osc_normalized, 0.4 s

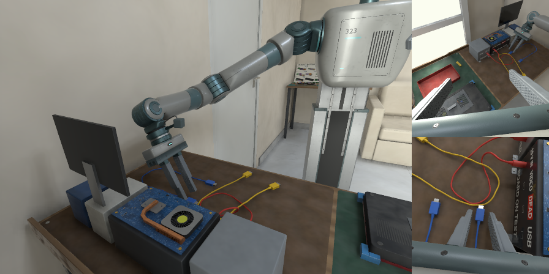R 671 -517 35, 9 44 -89, 98 -20 0, 36. L 552 30 406, 51 -58 -64, -68 -73 12, 128. Base. Camera 1118 -269 400, -87 -35 -36, -35 93 -5

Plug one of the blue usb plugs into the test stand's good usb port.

[0.006, 0.020, -0.066, 0.000, 0.000, 0.000, 0.44, 0.000, 0.000, 0.000, 0.000, 0.000, 0.000, -1.00, 0.000, 0.000, 0.000]
